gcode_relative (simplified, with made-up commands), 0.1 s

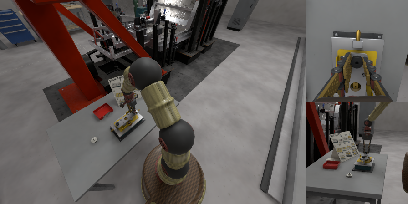R 557 -84 131, 1 0 -100, -99 -16 -1, 26. Base. Camera 35 140 922, 47 -42 -77, -66 -75 0

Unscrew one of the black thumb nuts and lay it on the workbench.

G91 G1 X0.0 Y0.0 Z0.0 A0.0 B-0.1 C12.1 S17.2
